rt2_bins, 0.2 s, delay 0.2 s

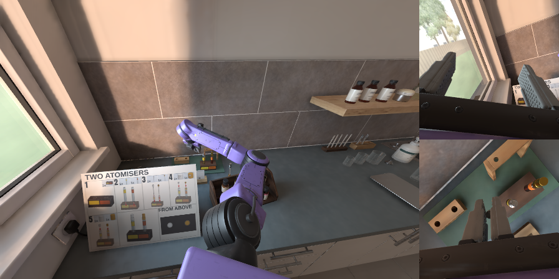R 319 -711 148, -6 -45 -89, -99 15 -1, 12. L 345 144 592, 52 -82 23, -66 -56 -50, 94. Base. Head -75 33. Camera 75 -86 648, 22 -81 -54, -96 -26 0

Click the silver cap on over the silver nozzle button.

0 126 128 124 129 128 129 234 128 128 128 128 128 128 0 128 128 128 128 128
